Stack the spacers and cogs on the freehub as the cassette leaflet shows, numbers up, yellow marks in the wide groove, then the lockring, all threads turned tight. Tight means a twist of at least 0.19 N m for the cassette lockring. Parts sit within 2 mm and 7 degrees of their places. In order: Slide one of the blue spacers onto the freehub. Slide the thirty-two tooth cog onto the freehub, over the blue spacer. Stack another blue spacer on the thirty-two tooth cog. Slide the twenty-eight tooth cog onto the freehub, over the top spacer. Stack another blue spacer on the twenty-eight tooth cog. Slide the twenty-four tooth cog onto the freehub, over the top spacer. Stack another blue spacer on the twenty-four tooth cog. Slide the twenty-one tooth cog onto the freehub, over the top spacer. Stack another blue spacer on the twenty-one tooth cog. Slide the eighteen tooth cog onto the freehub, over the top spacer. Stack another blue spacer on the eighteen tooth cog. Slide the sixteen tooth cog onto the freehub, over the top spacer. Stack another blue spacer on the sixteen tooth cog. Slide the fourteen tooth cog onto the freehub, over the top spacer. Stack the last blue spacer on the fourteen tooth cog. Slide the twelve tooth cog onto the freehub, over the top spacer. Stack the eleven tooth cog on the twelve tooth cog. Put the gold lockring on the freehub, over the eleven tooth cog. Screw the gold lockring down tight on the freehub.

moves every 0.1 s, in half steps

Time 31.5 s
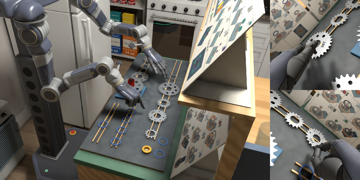C537 R504708498502600499595498469000t533578594i528606624m506540564r490537559l478538555e411696512 L534709571499600494421503562023t559398576i526363603m504358612r483370610l463397598e468678650

Lt495497498i501493494m500485489l496475488
Lt497499500i500499499m500497497
Lt502506506i501508507m500522514r500508507l500499498
Lt496512513i502518515m500580514r502549522l502518511
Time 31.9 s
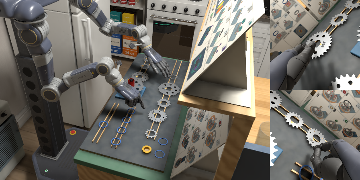C537 R504708498502600499595498469000t533578594i528606624m506540564r490537559l478538555e411696512 L534709571499600494421503562021t556399579i527363604m504363615r483362604l461381589e467678650

Lt489518516i502523517m501606475r506594501l510562511
Lt477519513i501523514m501583447r507594454l517580478
Lm501534448r505558442l513560457
Lt488508503i500508504r502515459l509523456
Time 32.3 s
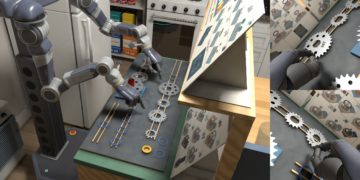C537 R504708498502600499595498469000t533578594i528606624m506540564r490537559l478538555e411696512 L534709571499600494421503562000t534419594i529389620m505461571r490464568l477463567e467678650

Lt497503500m500500493l503501480
Lt500502501m500499494r500499494l501500494
Rt500498502i500503498 Ll501500498
Rt499484515i499503498m500498511r500501500 Lt500502501r500499496
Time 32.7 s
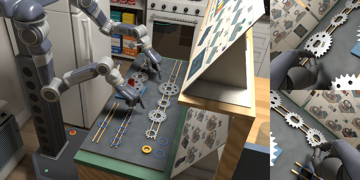C537 R504708498502600499595498469000t533577595i528606624m506540564r490537559l478538555e411696512 L534709571499600494421503562000t533421595i529390621m505460564r490463560l478463555e468678650

Rt493453531i497501500m499510541r500501501l500500501
Rt489430529i497501500m500541558r500501503l501500502
Rt485427515i497501500m500565548r500502506
Rt488455502m501557523l501501504
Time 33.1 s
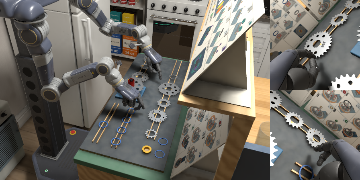C537 R504708498502600499595498469076t521505627i524606624m505586625r490539563l479538557e411696512 L534709571499600494421503562000t533422595i529390621m505460564r490463559l478463555e468678650

Rt492475496l500501503
Rt496489497m501512499
Rr500501501
Rt499507500i500491501m500495499
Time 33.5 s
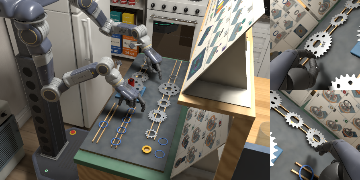C537 R504708498502600499595498469096t515489623i524606624m506606625r490540566l478539559e411696512 L534709571499600494421503562000t533422595i529390621m505460564r490463559l478463555e468678650

Rt500515501i500485501m500489500
Ri500486501m500488500
Rt500511500i500488500m500488500
Rt500505500i500495500m500488500
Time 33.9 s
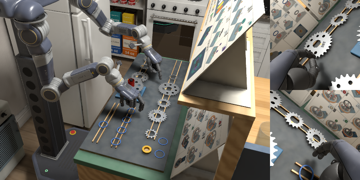C537 R504708498502600499595498469070t515505625i524588626m506591625r490540566l479539559e411696512 L534709571499600494421503562000t533422595i529390621m505460564r490463559l478463555e468678650

Rt500506500i500496500m500495500
Ri500496500m500495500
Rt500506500m500498500
Rt500499500i500499500m500499500
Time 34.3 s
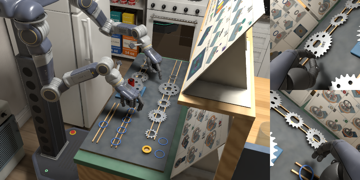C537 R504708498502600499595498469059t515511625i523584625m506585625r490540566l479539559e411696512 L534709571499600494421503562000t533422595i529390621m505460564r490463559l478463555e468678650

Rt500506500i500497500m500496500
R498504500t500499500i500499500m500499500
R498516500
R498526500t500500499m500499500
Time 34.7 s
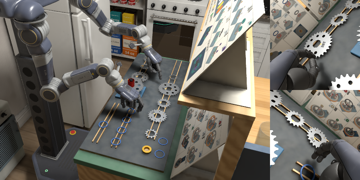C537 R504710498502600499595498469057t515511625i523583625m506583625r490540566l479539559e410696513 L534709571499600494421503562000t533422595i529390621m505460564r490463559l478463555e468678650

R498526500t500508500i500497500m500496500r500500499
R498524500t500501500i500499500m500499500r499500500
R498518500t500510499i500494499m500494499r500500499l500501499
R498512500t500497500i500499500m500499500r500500501l501500500
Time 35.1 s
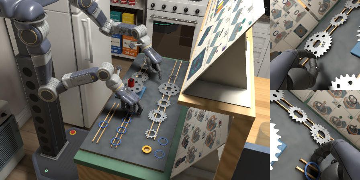C537 R504715498502600499595498469048t515516624i523579625m506579625r490540565l478539559e408696513 L534709571499600494421503562000t533422595i529390621m505460564r490463559l478463555e468678650

hold
Rm500502500l500500501
Rt500496500i500501500
Rm500501500
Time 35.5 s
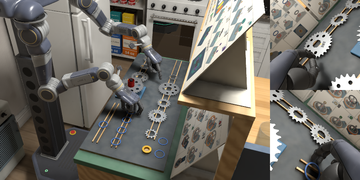C537 R505715498502600499595498469051t515515624i524580625m506580625r490540566l478539560e408696513 L534710571499600494421503562000t533422595i529390621m505460564r490463559l478463555e468678650

Rt500496500
R496500499t500496501
R496498499t500503501i500495500m500495500
R496498499500500500500t500504500
Rt500505500i500495500m500495500
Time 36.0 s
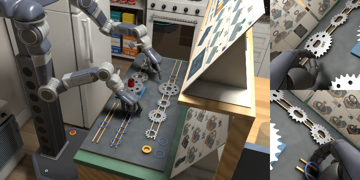C537 R504715498502600499595498469048t515515625i524577625m506577625r490540566l478539560e408696513 L534709571499600494421503562000t533422595i529390621m505460564r490463559l478463555e468678650

Rt500505500i500495500m500495500
Rt500504500i500495500m500495500 L498500500
Rt500504500i500495500m500495500
Rt500505500i500495500m500495500
Rt500502500i500499500m500499500
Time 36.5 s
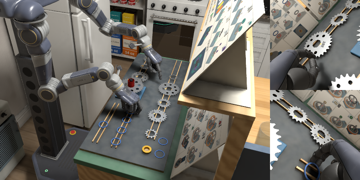C537 R504715498502600499595498469037t515519625i524570626m506571626r490540566l478539560e408696513 L534710571499600494421503562000t533422595i529390621m505460564r490463559l478463555e467678650

Rt500506499i500498499m500498499r500500499l501500499
Rt501511498i499497499m500497499r500500497l501500497
R498496500t501513497i499495499m500495498
R498484502r500500497 L498498500500502498500
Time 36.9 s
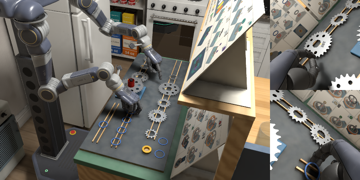C537 R504714498502600499595498469036t515521624i524571625m506571625r490540564l479539557e408696513 L534710571499600494422503562000t533422595i529390621m505460564r490463559l478463555e467678650

R499470508i499493499m500493498r500500497l501500497
R498460530
R497454552r500500497
R497448568t500512498r500500497l500500498
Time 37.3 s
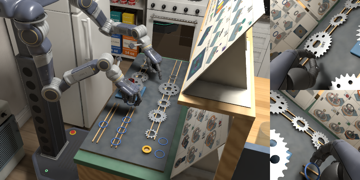C537 R504705506502600499595498469036t515520624i523570625m506571625r490540561l480539555e411696513 L534710571500600494422503562000t533422595i529390621m505460564r490463559l478463555e467678650

R498446578
R500448581r500501497l500500498
R500450581
R498462582
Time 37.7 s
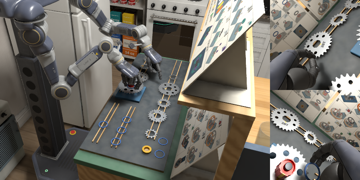C537 R504694525502600499595498469036t515520624i523570625m506571625r491541558l479539553e421694514 L534710571500600494422503562000t533422595i529390621m505460564r490463559l478463555e467678650

R498478578i500494499r499501498l500501499
R498498560
R497508538
R496506516
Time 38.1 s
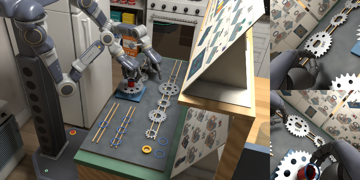C537 R504693537502600499595498469036t515520624i524570626m506571625r490542556l479540552e425693517 L534710571500600494422503562000t533422595i529390621m505460564r490463559l478463555e467678650

Rt501512498r500502499l500501499
hold
hold
R502504496505500509500
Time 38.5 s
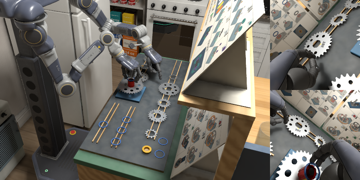C537 R504694537501600500595499469036t515520624i524570626m506571625r490543556l478541551e425693517 L534710571500600494422503562000t533422595i529390621m505460564r490463559l478463555e467678650

R507508495506500517500
R504508497504500513500
R500506498
R496504499
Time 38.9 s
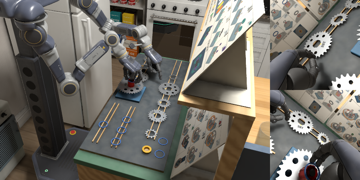C537 R505696536493600503595507469036t515520624i524570626m506571625r490543556l478541551e428692518 L534710571500600494422503562000t533422595i529390621m505460564r490463559l478463555e467678650

hold
R494500501
hold
R496500499499500496500
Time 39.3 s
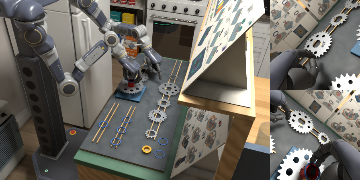C537 R505696536494600502595507469036t515520624i524570626m506571625r490543556l478541551e428692518 L534710571500600494422503562000t533422595i529390621m505460564r490463559l478463555e467678650

R496500499497500492500
R494498499497500492500
R496498499497500492500t502512498l500501500
R496502499497500494500
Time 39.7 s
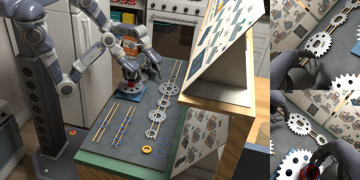C537 R504696536500600500595500469036t515520624i524570626m506571625r490543556l478542551e425693517 L534710571500600494422503562000t533422595i529390621m505460564r490463559l478463555e467678650

R498502500499500496500
hold
hold
R498512498
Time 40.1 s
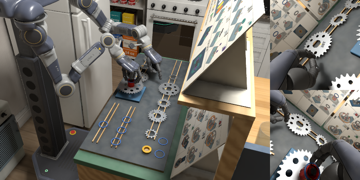C537 R505696536501600500595499469036t516520624i524570626m506571625r490543555l478542551e424693517 L534710571500600494422503562000t533422595i529390621m505460564r490463559l478463555e467678650

R498524500
R496526499
R496522499t501509499i499495499m500496499
Rt500503500i500498500m500498500
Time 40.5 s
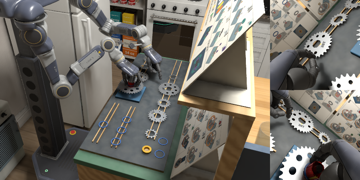C537 R504702536501600499595499469036t516520624i524570626m506571625r490543555l478542551e420694516 L534710571500600494422503562000t533422595i529390621m505460564r490463559l478463555e467678650

R498504500t500499500i500501500m500501500
R498500500t500498500i500502500m500502500
Rt500497500i500504500m500504500
Rt500496500i500504500m500504500
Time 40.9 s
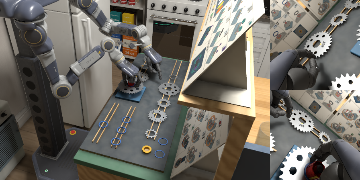C537 R505702536501600500595499469041t515518624i524573626m506574626r490543555l478542551e420694516 L534710571500600494422503562000t533422595i529390621m505460564r490463559l478463555e467678650

Rt500496500
Rt500496500i500502500
hold
Rt501498500
R498496498t501500500
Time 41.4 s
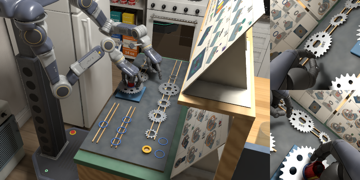C537 R505702536501600500595499469048t516513624i524576626m506576626r490543555l478542551e420694516 L534710571500600494422503562000t533422595i529390621m505460564r490463559l478463555e467678650

R498478498
R500456500500500498500t500502500i500502500m500501500r500499502l500499501
R510438501502502498500t499502500r500498506l501497503
R526434501504504499500t499502500m500501500r500498504l500498504
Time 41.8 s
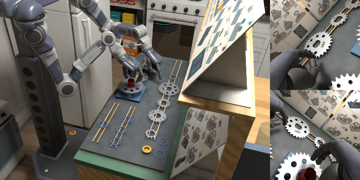C537 R507692537502600501595498468048t516515624i524577626m506577626r490542559l478540553e426693517 L534710571500600494422503562000t533422595i529390621m505460564r490463559l478463555e467678650

R556462503509508495500i499500500m500501500r500498507l501498506
R582498504511512491500e542480517
R592526504513516490500r500499505l501500504
R594542506513516490500r500500502
